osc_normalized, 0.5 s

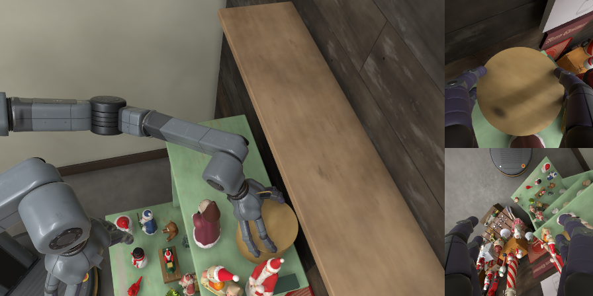R 607 91 1435, 0 0 -100, 0 100 0, 151, tips 22 -87 176, 22 87 176, -22 87 176, -22 -87 176. L 869 474 1216, 57 17 -80, 28 -96 0, 130, tips 22 77 179, 22 -72 178, -22 -89 173, -22 95 170. Camera 885 4 2235, -21 51 -84, 87 49 8

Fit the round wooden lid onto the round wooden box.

[0.000, 0.000, 0.000, 0.000, 0.000, 0.000, -1.00, 0.000, 0.000, 0.000, 0.000, 0.000, 0.000, 0.000, 0.000, 0.000, 0.000, 0.000, 0.000, 0.000, 0.000, 0.000, 0.000, 0.000, 0.000, -1.00, -0.001, 0.171, -0.078, 0.000, -0.236, -0.072, 0.000, -0.136, -0.056, 0.000, 0.169, -0.081]
